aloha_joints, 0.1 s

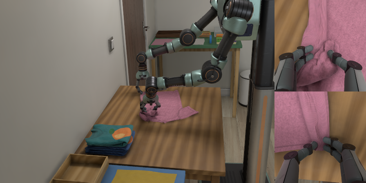R joints 40 -3 34 3 -73 -5, 595 -190 21, 0 9 -100, 99 10 1, 13, tips 0 -16 145, 12 14 146, -12 15 147. L joints 16 -5 66 24 -74 5, 528 80 23, 14 -48 -87, -98 -18 -6, 34, tips 0 26 145, 12 -25 146, -12 -24 147. Torso joints 851. Base. Camera 324 1737 861, 15 -91 -39, -99 -13 -7
[0.271, -0.095, 1.157, 0.424, -1.284, 0.086, 0.27, 0.000, 0.026, 0.145, 0.012, -0.025, 0.146, -0.012, -0.024, 0.147, 0.697, -0.044, 0.586, 0.058, -1.280, -0.094, 0.11, 0.000, -0.016, 0.145, 0.012, 0.014, 0.146, -0.012, 0.015, 0.147, 0.851, 0.000, 0.000, 0.000]

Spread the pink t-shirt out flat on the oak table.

[0.270, -0.096, 1.150, 0.423, -1.280, 0.086, 0.55, 0.000, 0.046, 0.145, 0.012, -0.045, 0.146, -0.012, -0.051, 0.146, 0.692, -0.045, 0.586, 0.058, -1.276, -0.093, 0.38, 0.000, -0.038, 0.144, 0.012, 0.032, 0.146, -0.012, 0.037, 0.146, 0.851, 0.000, 0.000, 0.000]
